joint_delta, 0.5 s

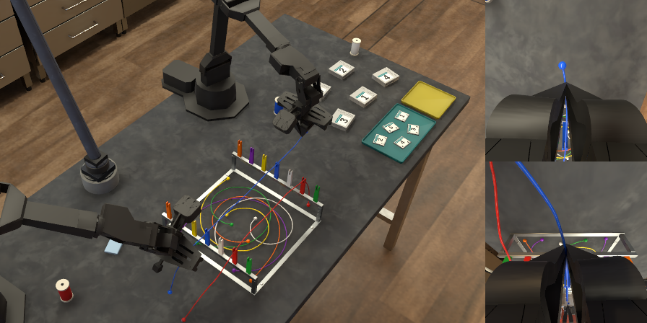R joints 38 15 98 27 50 -64, 395 -121 110, 5 48 -88, -100 5 -3, 0. L joints 20 9 94 -4 79 -75, 433 350 146, 0 8 -100, 99 -10 -1, 0. Camera 893 -696 1231, -36 58 -73, 84 55 3

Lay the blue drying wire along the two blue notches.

L499509520500470502500
